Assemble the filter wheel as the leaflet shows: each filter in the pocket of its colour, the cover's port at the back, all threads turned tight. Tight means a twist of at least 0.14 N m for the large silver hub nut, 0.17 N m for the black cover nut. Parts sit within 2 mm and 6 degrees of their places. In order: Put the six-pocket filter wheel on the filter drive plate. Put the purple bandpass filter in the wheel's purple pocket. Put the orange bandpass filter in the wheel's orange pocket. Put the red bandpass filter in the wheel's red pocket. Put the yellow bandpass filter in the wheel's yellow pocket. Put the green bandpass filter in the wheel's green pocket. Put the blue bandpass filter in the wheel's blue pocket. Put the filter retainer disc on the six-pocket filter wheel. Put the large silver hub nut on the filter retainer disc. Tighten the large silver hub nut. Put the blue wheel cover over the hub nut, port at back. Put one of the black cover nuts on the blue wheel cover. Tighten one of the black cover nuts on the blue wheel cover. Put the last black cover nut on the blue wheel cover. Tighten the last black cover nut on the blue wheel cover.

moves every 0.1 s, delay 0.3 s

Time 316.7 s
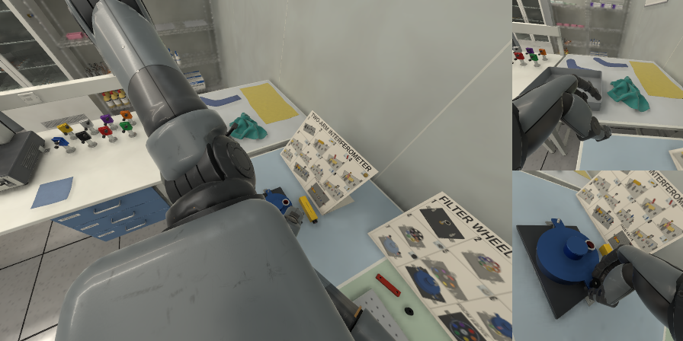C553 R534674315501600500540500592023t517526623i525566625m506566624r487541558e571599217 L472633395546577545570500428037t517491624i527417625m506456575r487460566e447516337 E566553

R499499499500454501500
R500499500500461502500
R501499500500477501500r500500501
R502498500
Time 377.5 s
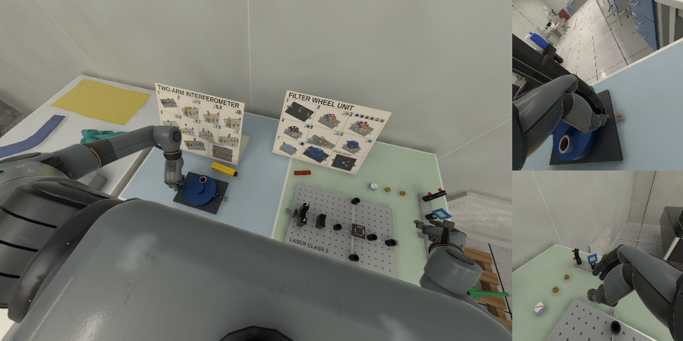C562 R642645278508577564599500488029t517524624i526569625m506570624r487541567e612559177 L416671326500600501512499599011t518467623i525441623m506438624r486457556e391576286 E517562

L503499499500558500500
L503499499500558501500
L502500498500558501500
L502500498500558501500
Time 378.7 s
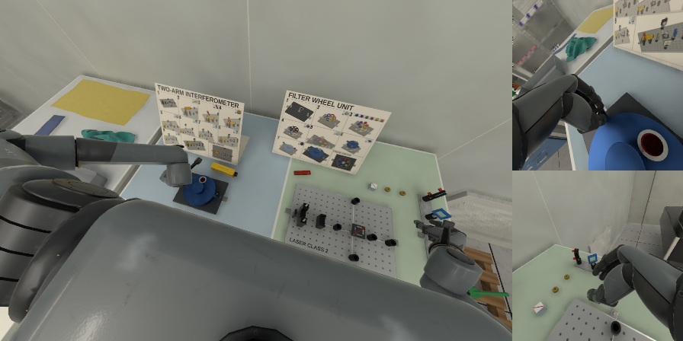C562 R642645278508577564599500488029t517524624i526569625m506570624r487541567e611559177 L417671326500600500589500455011t517467623i525441623m506438624r486457556e386558289 E517562

Lt500501500i500499500m500499500
L500499498499499500500t499501500i500498500m500498500
L500499499499494500500t499502500i500498500m500497500
L499500500500474500500t499502500i500497500m500497500
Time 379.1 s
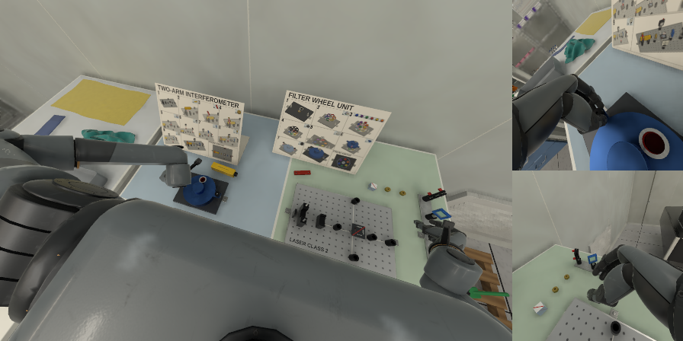C562 R642645278508577564599500488029t517524624i526569625m506570624r487541567e612559177 L417671326500600500588500453015t518470623i525439624m506437624r486457556e386558289 E517562

L499500500500453499500t500502499
L500500501500444499500i500499500e509526504
L500500501500441500500t500501500r500501501
L499501500499441500500i500499500r500501502
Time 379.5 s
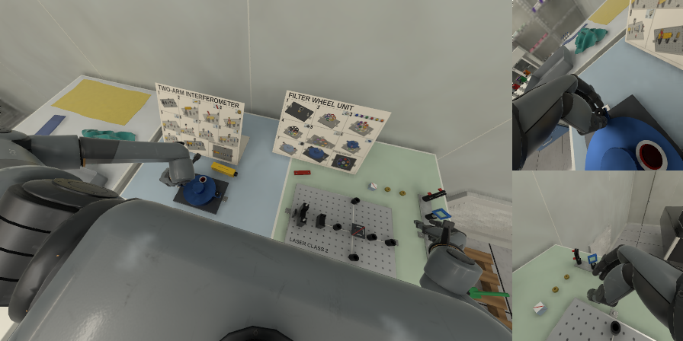C562 R642645278508577564599500488029t517524624i526569625m506570624r487541567e612559177 L416671326500600500599500489020t517472623i525436624m506434624r486457556e387563291 E517562

L500500500500442499500i500498500m500499500r500502506
L500500499500443499500i500497500r500502506
L499500499500443499500t500501500r500502506
L499500500500442499500r500501505
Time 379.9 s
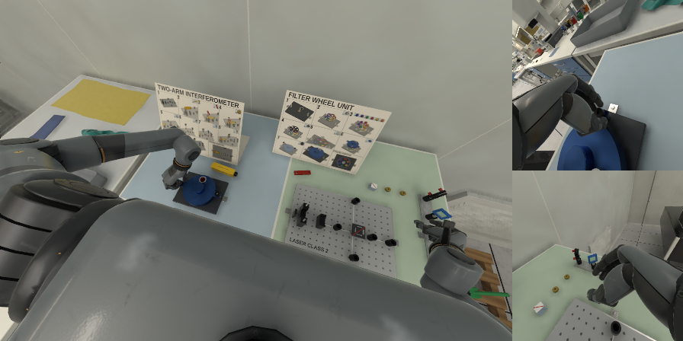C562 R642644278508577564599500488029t517524624i526569625m506570624r487541567e612559177 L416671326500600500571500570022t517473623i525435624m506434624r487458559e391572291 E517562

L500500499500442499500
L500500499500443499500i500499501e493508477
L500501499500442499500
L500501499500442499500
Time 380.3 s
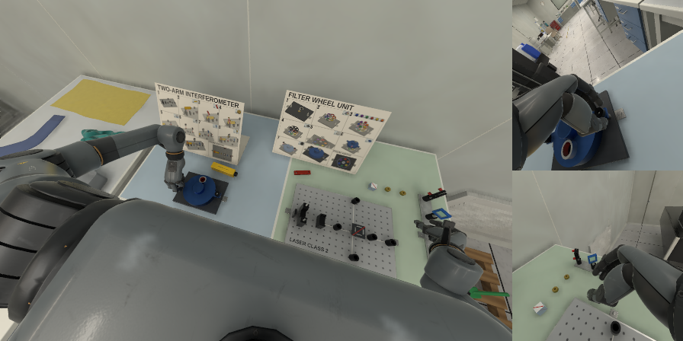C562 R642644278508577564599500488029t517524624i526569625m506570624r487541567e612559177 L416671325500600500492500600024t517474623i525433624m506433624r487460566e390576286 E517562

L500500499501442500500
L500500499501442500500
L500500500501442500500e489496453
L500500500501443500500
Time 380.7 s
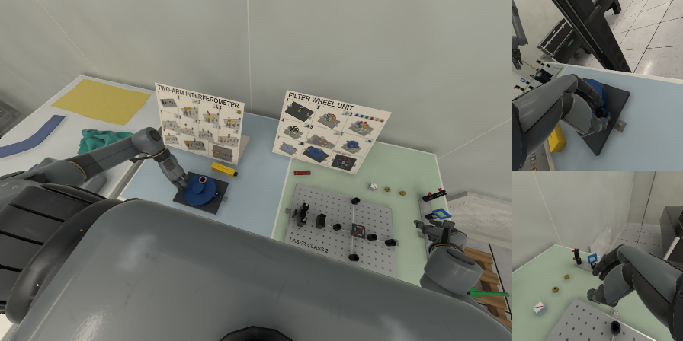C562 R642645278508577564599500488029t517524624i526569625m506570624r487541567e612559177 L417671325500600499418500558025t517474623i525432625m506433624r487460566e386578273 E517562

L501500500501443500500
L501500500502442500500
L501500500502444500500
L501499500502454500500
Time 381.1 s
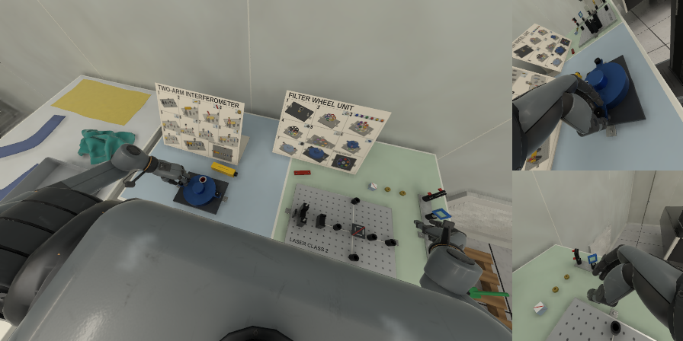C562 R642645278508577564599500488029t517524624i526569625m506570624r487541567e612559177 L417671325499600498403499474025t517474623i525432625m506433624r487460566e382575253 E517562

L501499501502465500500
L503500502501470500500
L506500503501471499500
L504499503501469499500e496466550
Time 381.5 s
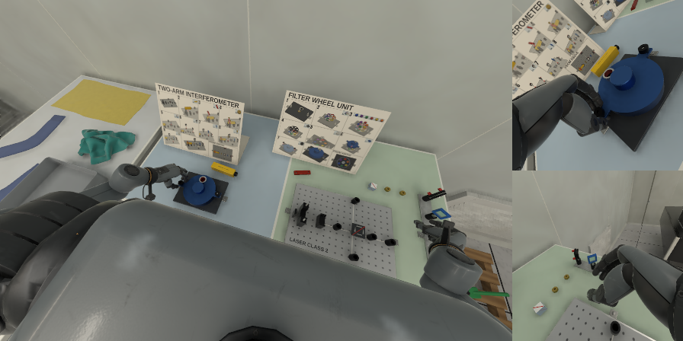C562 R642645278508577564599500488029t517524624i526569625m506570624r487541567e611559177 L417671326500600499444499417025t517474623i525432625m506433624r487460566e379567245 E517562

L498499501501465500500e500482530
L497500499500463501500
L498500499500456501500
L500500499500447500500t500498501e505534494
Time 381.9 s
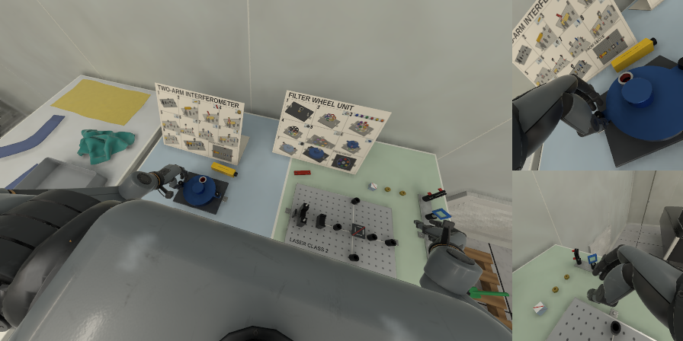C562 R642644278508577564599500488029t517524624i526569625m506570624r487541567e612559176 L418671326501600500489500401026t517475623i525432625m506433624r487460566e377554262 E517562

L501501500500443500500
L502501500499445500500t500499500e515551494
L503500500499465500500
L503500500500487501500
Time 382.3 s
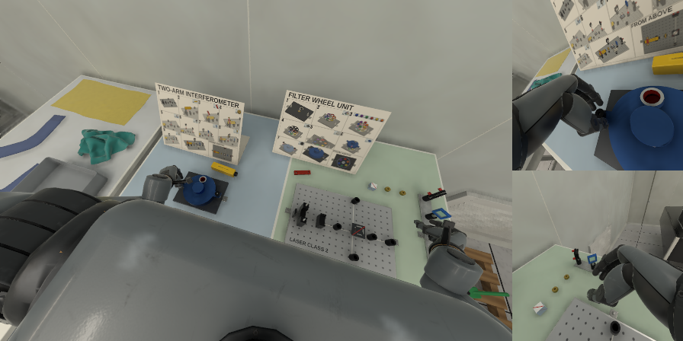C562 R642644278508577564599500488029t517524624i526569625m506570624r487541567e612559177 L417671327501600501560500420025t517474624i525432625m506433624r487460566e379566261 E517562

hold
L501500500500500500500
hold
Lt500498500i500503499m500501500
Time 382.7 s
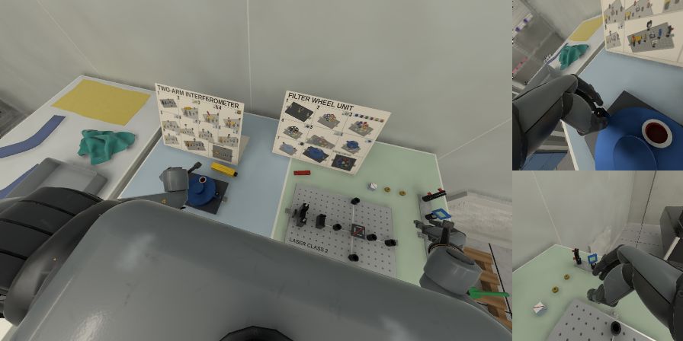C562 R642645278508577564599500488029t517524624i526569625m506570624r487541567e611560177 L417672326500600500582500443024t517474623i525432625m506433624r487460566e382575260 E517562

L500500501500502500500t500496500i499506499m500504500
L499500501500503500500i499505500
L499500500500503500500t500496500i500504500m500504500
L499500500500503500500t500501500i500503500m500504500
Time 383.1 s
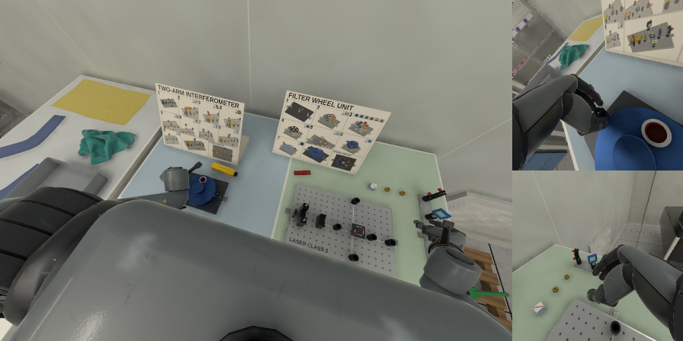C562 R642645278508577564599500488029t517524624i526569625m506570624r487541567e612560177 L418672326500600500582500442021t517472623i525435624m506434624r487460566e382575260 E517562

L499500500500504500500t500494498i500502499m500502499
L500500500500504500500t501485495i500505498m500505497r500500497
L500500500500503500500t501480494i500507498m500506497
L499499500500506500500t502479493i499508497m500507497r500500497
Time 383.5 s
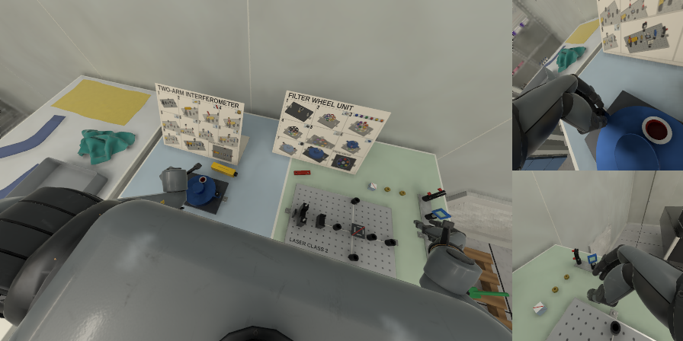C562 R642645278508577564599500488029t517524624i526569625m506570624r487541567e611560177 L417672326500600500579500439017t517472624i525439624m506438624r487460566e382574261 E517562

L499499500500524500500t502477491i499509496m500509496r500500497
L499499501501545501500t502475490i499510496m500511495r500500497e488459506
L498499501501556500500r500500497
L498499501500557500500r500500497
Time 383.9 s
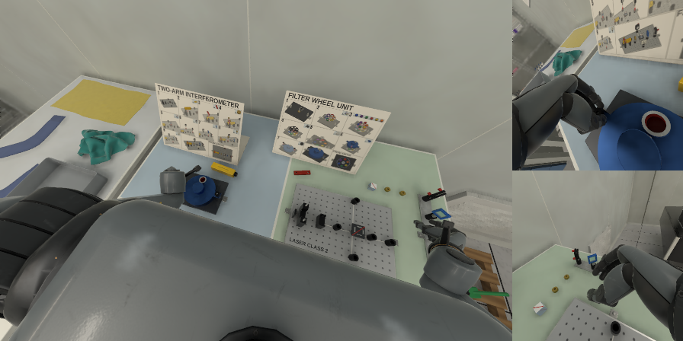C562 R642645278508577564599500488029t517524624i526569625m506570624r487541567e611560177 L418672326500600500566500425012t518468623i525441623m506438623r487460563e380569261 E517562

L498499501500547500500t500477491i500506498e497475503
L498499501500535500500t499478491i500505498r500499498
L500499502500529500500t499480493m500509496
L500499502500527500500t499481493i500504499r500499499
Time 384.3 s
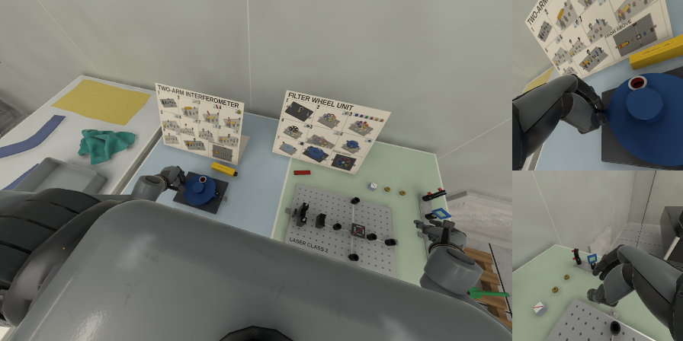C562 R642645278508577564599500488029t517524624i526569625m506570624r487541567e612559177 L418672326500600500495500400009t519467622i524443623m506439623r487460559e377554263 E517562

L498499502499528501500t499482493i500503499m500508496r500499499e508544444
L495499501500530501500t499482494i500499501r500499499e512541458
L496499502500533500500t498484494r500499499e511530482
L497500503500542500500i500502500m500511496r500499499e508523506
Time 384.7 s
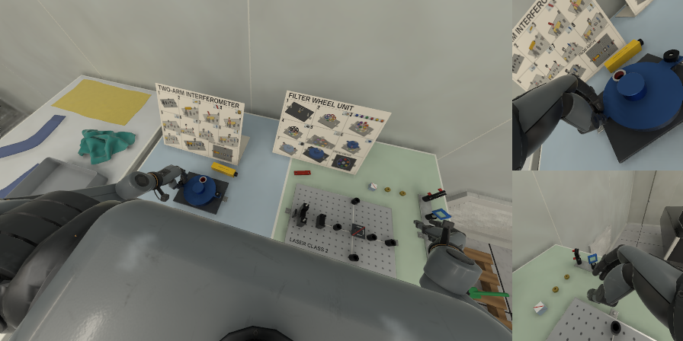C562 R642645278508577564599500488029t517524624i526569625m506570624r487541567e612559177 L419672325500600499453499412009t519466622i524444622m506438623r487459557e378564248 E517562

L498500504500552500500
L498499504500557500500t497486495i500503499
L499499504500559500500i500502499m500510496
L499499505500559500500t497487495
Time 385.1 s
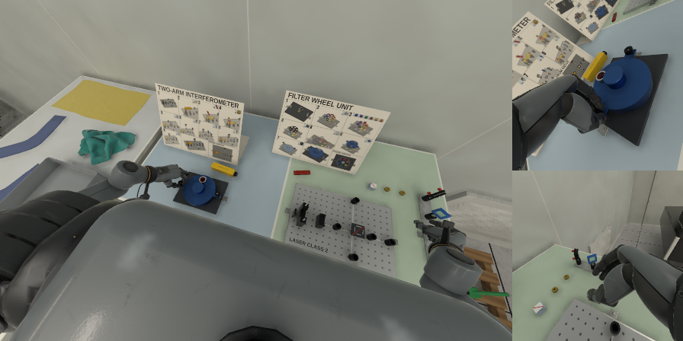C562 R642645278508577564599500488029t517524624i526569625m506570624r487541567e612559178 L418672325500600500410500456009t519466622i524443623m506437624r486457556e382574249 E517562

L500499505500558500500i500501499
L501499505500558500500e513507545
L502499504500558501500t498484495
L503499504500559501500t498482493i500503499m500511495
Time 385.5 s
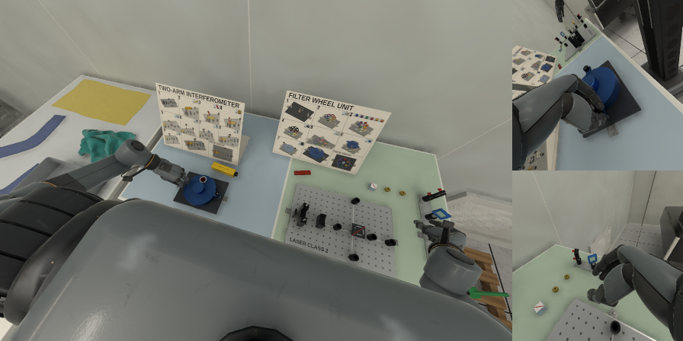C562 R642645278508577564599500488029t517524624i526569625m506570624r487541567e612559177 L417672325500600500409500542009t518466622i524443623m506438624r486457556e384577269 E517562

L503499504500558501500t498481493m500512495
L504499503499558500500
L504499502499558500500t497482493
L504499501500558501500
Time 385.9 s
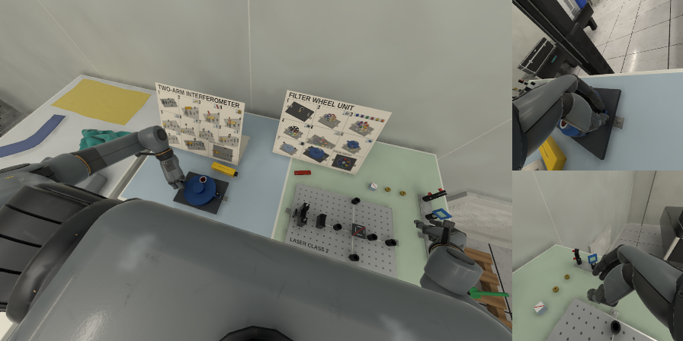C562 R642644278508577564599500488029t517524624i526569625m506570624r487541567e612559177 L416671325500600501474499596009t518466622i524443623m506437624r486457556e390577284 E517562

L505499500500558501500
L505499499500559500500t498483494m500512495
L504499498500559500500
L503499498500558501500
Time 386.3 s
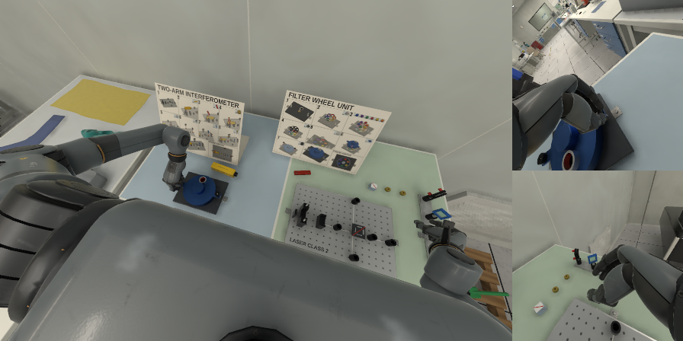C562 R642644278508577564599500488029t517524624i526569625m506570624r487541567e612559177 L416671326500600500557500582009t518466622i524443623m506437624r486457556e391573291 E517562

L503499497500558501500t498484494i500501500e491482495
L501499497500558501500
R499499500 L500499496500554501500t498485494m500511495
L500499496500534501500
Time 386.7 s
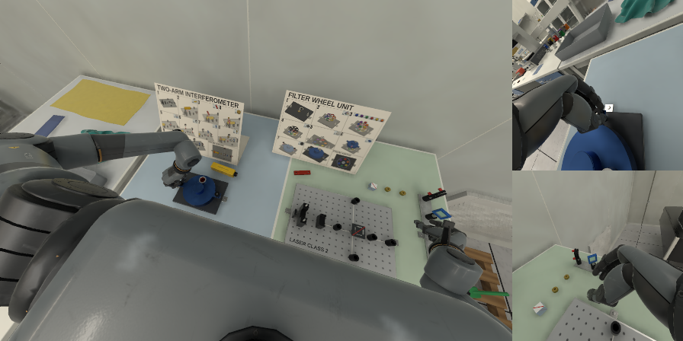C562 R642645278508577564599500488029t517524624i526569625m506570624r487541567e611559177 L416671327500600500600500509009t517466623i524443623m506437624r486457556e388565291 E517562

L499499497499512500500
L498500497499502500500t498486495
hold
hold
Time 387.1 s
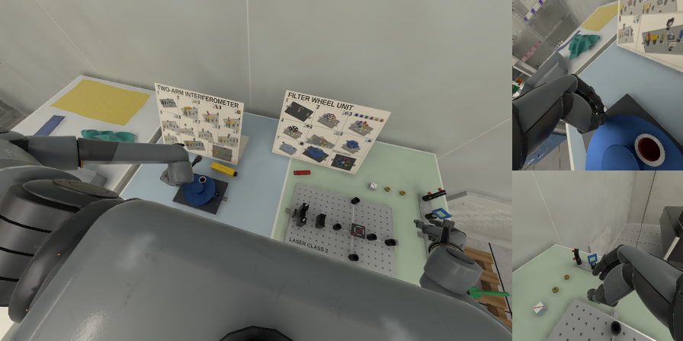C562 R642644278508577564599500488029t517524624i526569625m506570624r487541567e612559177 L417671326500600500591500459009t517466622i524443623m506437624r486457556e386559289 E517562

R500500498 L498499497500502500500t498488496m500508497
L498499497500503500500t499496499i500501500m500503499
Lt500501500i500499500m500499500
Lt500501500i500498500m500499500
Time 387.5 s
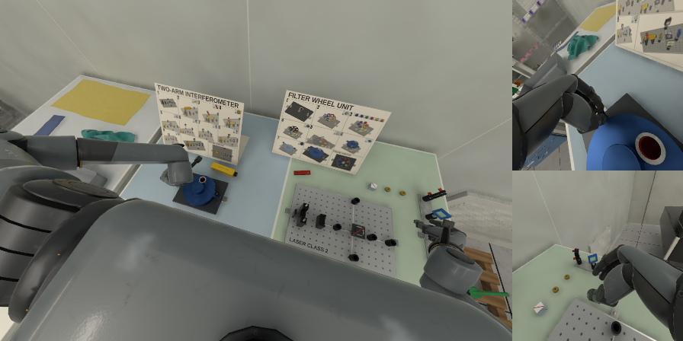C562 R642645278508577564599500488029t517524624i526569625m506570624r487541567e611559177 L417671326500600500590500457010t517466623i524443623m506437624r486457556e385559289 E517562

L498500497500499500500t499501500i500497500m500498500
L499500498500493500500t499502500i500497500m500498500
L498500499499473500500i500497500m500497500
L498500499499453500500t499502499m500499500
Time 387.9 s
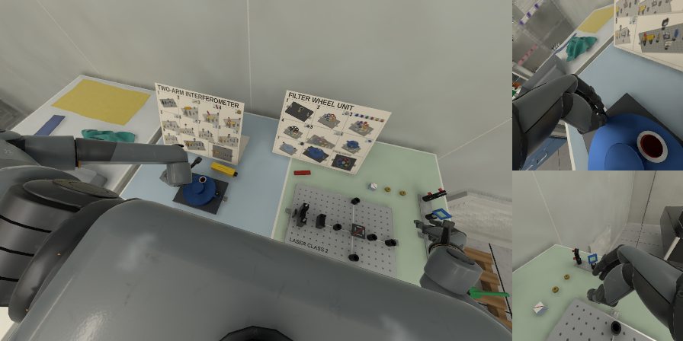C562 R642645278508577564599500488029t517524624i526569625m506570624r487541567e611559177 L417671326500600500590500456014t518469623i525441623m506436624r486457556e385559289 E517562

L499500500500444500500
L500500501500443499500m500501500
R500500499 L500500501500442499500t500499499i500501500
L500500499499442499500t500499500i500499500r500500501
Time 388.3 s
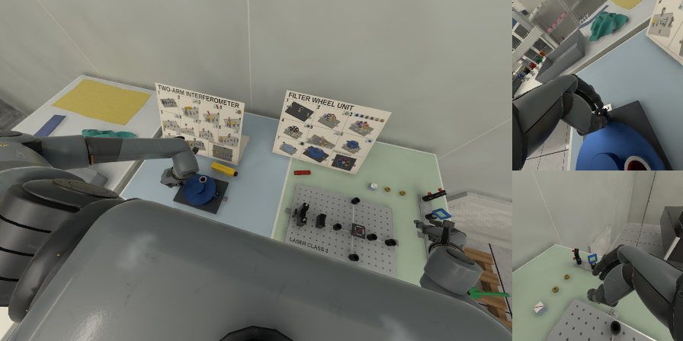C562 R642645278508577564599500488029t517524624i526569625m506570624r487541567e612559177 L416671326500600500599500515020t517472623i525438623m506434624r486457556e389566291 E517562

R499499500 L499500498499442499500t500501501i500498501m500499500r500502504
L499500499500442499500i500497501
R500500500 L500500500500443500500r500501503
L500500499500443499500i500498500r500500503e495510481
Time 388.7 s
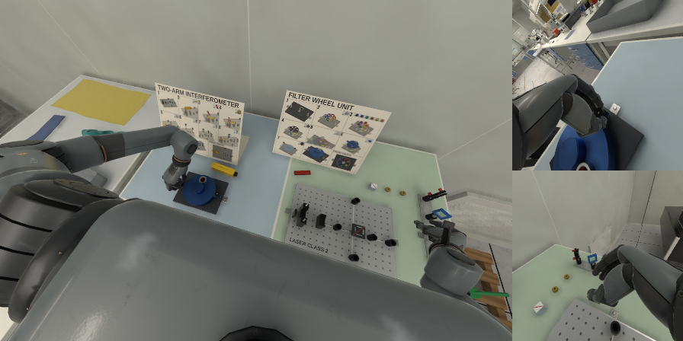C562 R642644278508577564599500488029t517524624i526569625m506570624r487541567e612559177 L416671326500600500551500586020t517472622i525437623m506434624r487458557e391573291 E517562

L500500499500443499500t500501500i500498500r500501504
L499501498500443499500r500501505
L500501499501443500500m500499501
L500500499501442500500i500499501r500500503
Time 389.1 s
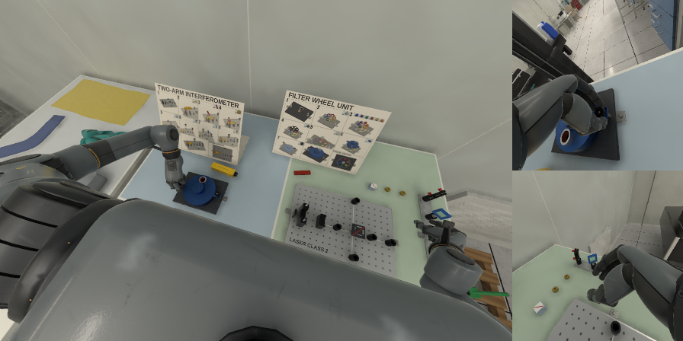C562 R642645278508577564599500488029t517524624i526569625m506570624r487541567e611559177 L417671325500600499467501594023t517473623i525434624m506433624r487459562e389577283 E517562

L500500499501443500500
L500500499501443500500i500499500e489496452
L501500499501443499500
L501500499502442500500
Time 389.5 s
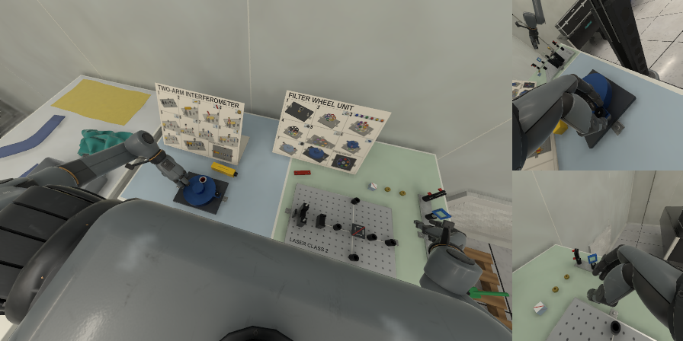C562 R642645278508577564599500488029t517524624i526569625m506570624r487541567e612559177 L417671325499600499406500535025t517474623i525433625m506432625r487460566e384577268 E517562

L501500500502442500500
L502499501502444500500
L502499501501451500500
L503500501501460500500
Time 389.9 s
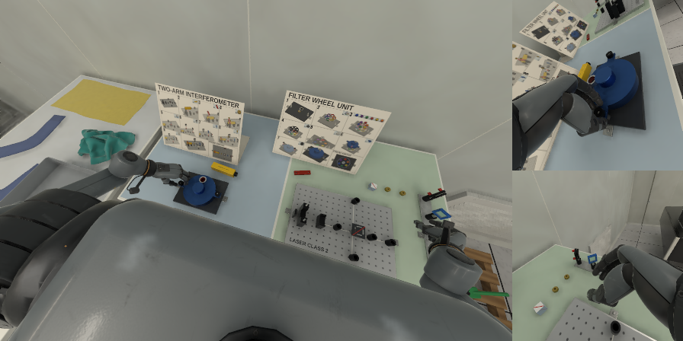C562 R642645278508577564599500488029t517524624i526569625m506570624r487541567e612559177 L417672325500600499413499450025t517474623i525432624m506432625r487460567e381573248 E517562

L506500502502464499500e489459542
L505499503502463499500e494462551
L499499501501460500500
L497500499500457501500t500499500
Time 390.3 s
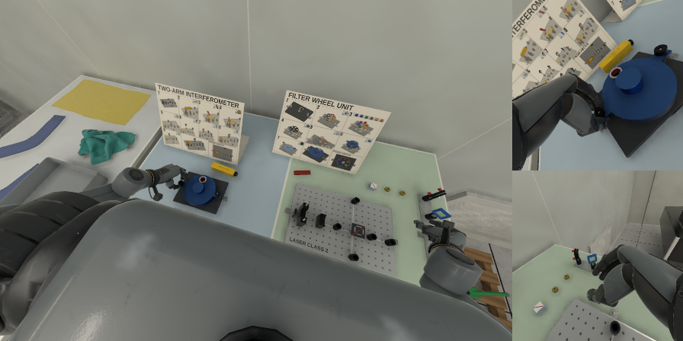C562 R642645278508577564599500488029t517524624i526569625m506570624r487541567e612559177 L418672326501600499463500407025t517474623i525432624m506432625r487460567e377559254 E517562

L499500499500451501500
L500500499500445501500e507538495
L501500499499444501500t501498500
L503500500499449500500
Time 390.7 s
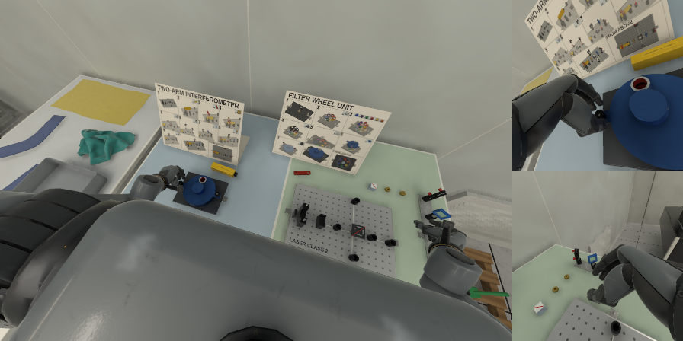C562 R642645278508577564599500488029t517524624i526569625m506570624r487541567e612559177 L417672327501600501529500404027t516476623i525432624m506432625r487460567e377559261 E517562

L504500500499469500500
L503500500499490501500
hold
hold
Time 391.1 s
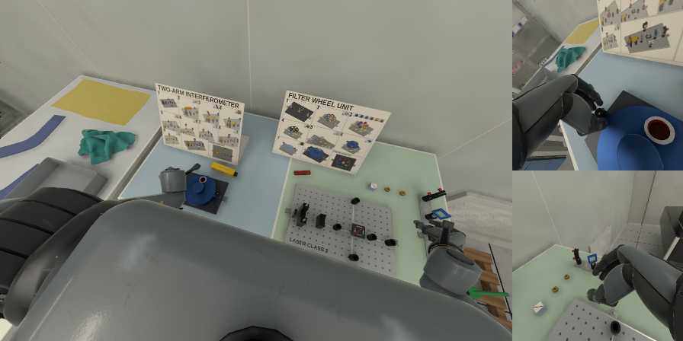C562 R642645278508577564599500488029t517524624i526569625m506570624r487541567e611559177 L417672326501600500584499445025t517474623i525432624m506432625r487460567e382576258 E517562

hold
Lm500501500
L500499501500502500500t500496500i500504500m500506500
L500499501500503500500
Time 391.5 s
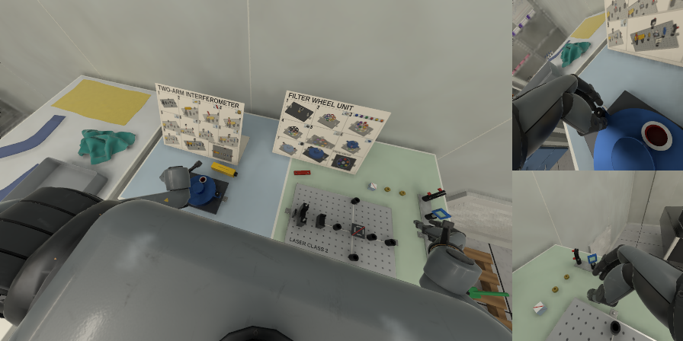C562 R642645278508577564599500488029t517524624i526569625m506570624r487541567e612560177 L418672326500600500584500446025t517474623i525432624m506432625r487460567e383578259 E517562

L499500500501503500500t500496500i500504500m500506499
L499500499501503500500t500501500i500504500
L500500500500504500500t500496499i500501500
L500500500500504500500t501484495i500506498m500506497r500500498
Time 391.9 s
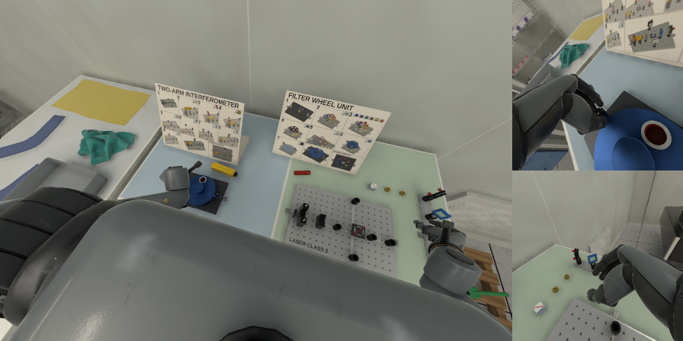C562 R642645278508577564599500488029t517524624i526569625m506570624r487541567e611560177 L417672326500600500582500443018t517471624i525436624m506438625r487460567e383577259 E517562

L500500500500503500500t501482495i500506498m500507497r500500497
L500500501500506500500t501487497i500504499m500505498e497492504
L499499501500523500500t502486496i500504499m500507498r500500497
L499499501500540500500t502484495i500506498m500508497r500500497
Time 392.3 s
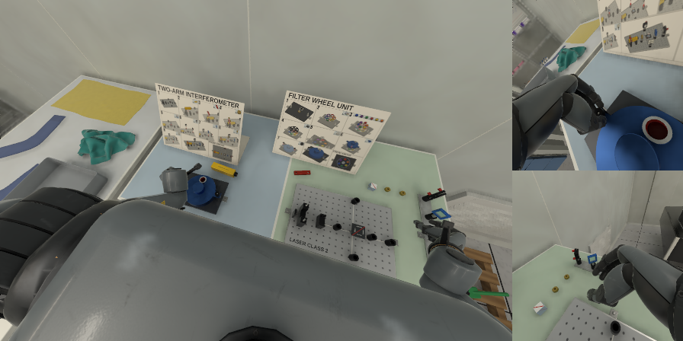C562 R642645278508577564599500488029t517524624i526569625m506570624r487541567e612560177 L418672326500600500579500439013t517469623i525439624m506439624r487460565e382575259 E517562

L500500502500548500500t502482494m500509497e489458508
L500499502501550500500t501479493i499508498m500510496r500500497
L500499502501549500500t501478492i499508498m500510496
L502499502500548500500r500499497
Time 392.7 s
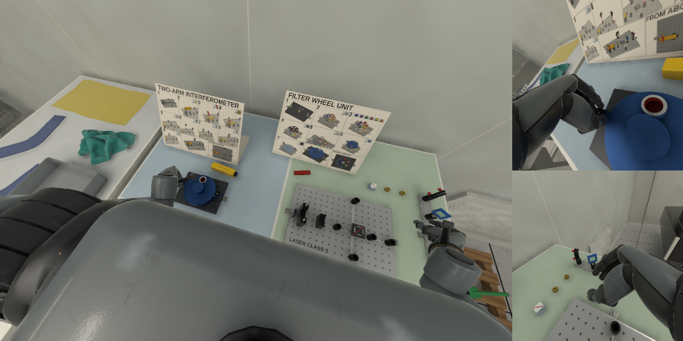C562 R642645278508577564599500488029t517524624i526569625m506570624r487541567e612559177 L418672326500600500540500408012t518469623i525440623m506440624r487460561e378562262 E517562

L503499501499543500500t501480494i500506498m500508497
L501500501499537500500t501482494i500504498m500507497r500499498
L499500500499537500500t501484495i500502499m500506497r500499498e512550445
R502501499 L498500500499542501500t501485496i500500499m500504498
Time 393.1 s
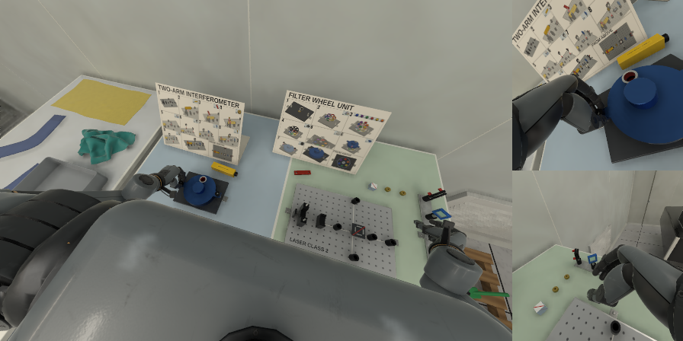C562 R642644278508577564599500488029t517524624i526569625m506570624r487541567e612559177 L418672326500600500471500404012t517469623i525442624m506441624r487459558e377556258 E517562

L500500501500547500500t500488496i500503499r500499499
R500500502 L500500501500549499500t500487496i500504499m500507498
L500500501500540499500t500485495i500505499m500507497r500499500
L500499501500521500500t500484495
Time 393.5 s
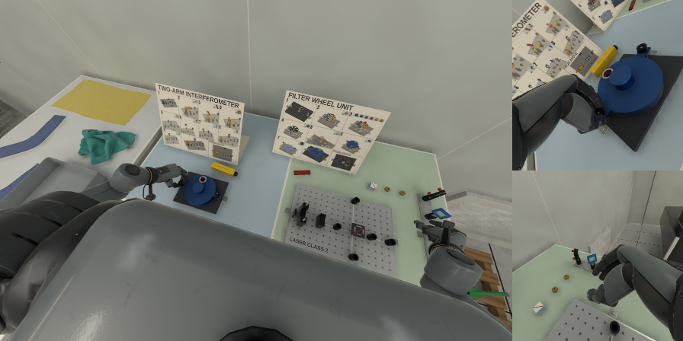C562 R642645278508577564599500488029t517524624i526569625m506570624r487541567e611559178 L417672326499600500420499440012t517469623i525440623m506440624r487458556e381573246 E517562

hold
Lt500485495
Lt500488496i500504499m500506498
L501500501500505500500t500484495i500506498m500508497
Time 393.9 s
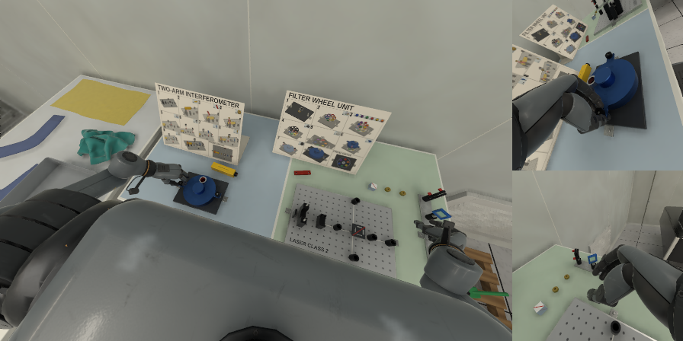C562 R642644278508577564599500488029t517524624i526569625m506570624r487541567e612559177 L417671325500600500404500473012t517468623i525439624m506440624r486457556e382575252 E517562

L500500501500515500500t501480493i499508497m500510496
L500499500499517500500t501476491i499509497m500511495e502505513
L500499500499510500500t502474489i499511496m500512494
Lt501475490
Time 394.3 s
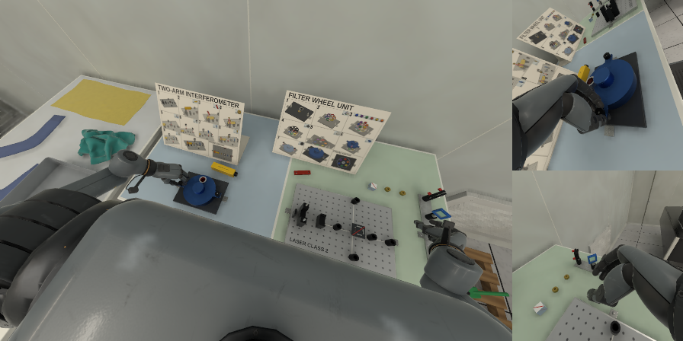C562 R642644278508577564599500488029t517524624i526569625m506570624r487541567e612559177 L417672325500600501402500483012t517468623i525440624m506440624r486457556e382575255 E517562

Lt502474490
Lt501475490
Lt501480493i499508497m500510496
hold
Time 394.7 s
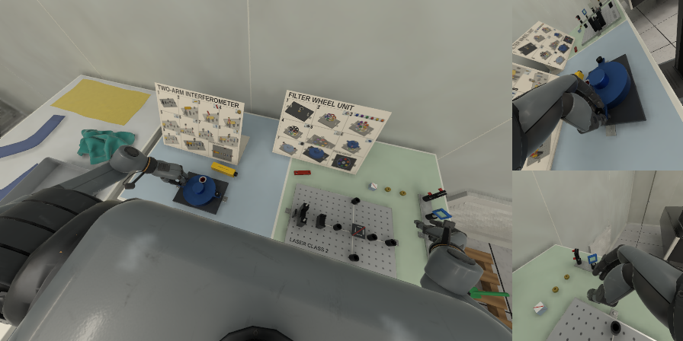C562 R642644278508577564599500488029t517524624i526569625m506570624r487541567e612559177 L417671325500600500400500491011t517468623i525440624m506440624r486457556e383576256 E517562

L501499499
hold
hold
L500499499500511500500
L500499499500520500500
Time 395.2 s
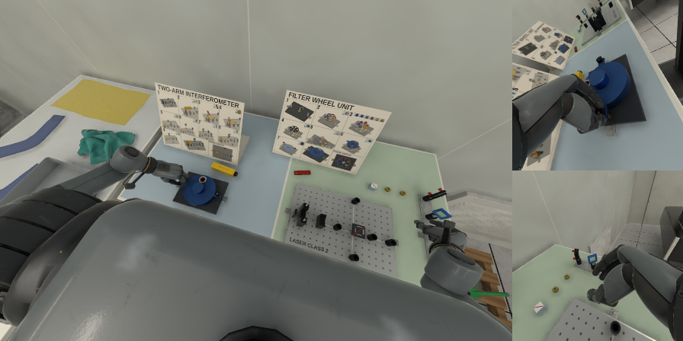C562 R642644278508577564599500488029t517524624i526569625m506570624r487541567e612559177 L417671325500600500400500491011t517468623i525440624m506440625r486457556e382576256 E517562

L500499499500514500500
L500499499500505500500
Lt502477491i499509497m500511495
Lt501480493i499507498m500510496
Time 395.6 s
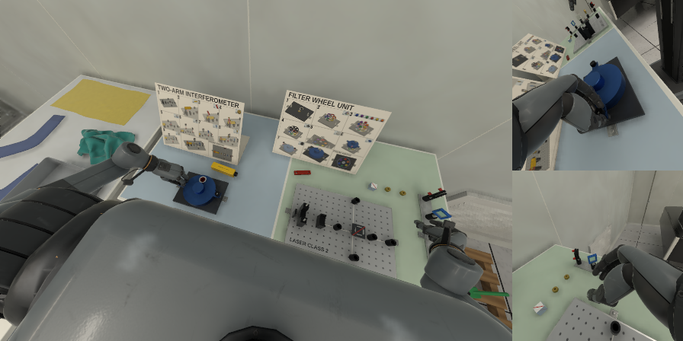C562 R642644278508577564599500488029t517524624i526569625m506570624r487541567e612559177 L417671325501600500400501510011t517468623i525440624m506440625r486457556e383577260 E517562

L501499499500502501500t502475490i499510497m500512494
L500499499500511501500t503473489i499511496m500514493
L500499499500518500500t503471488i499512496
L500499499500513500500t503474490i499510496m500513494
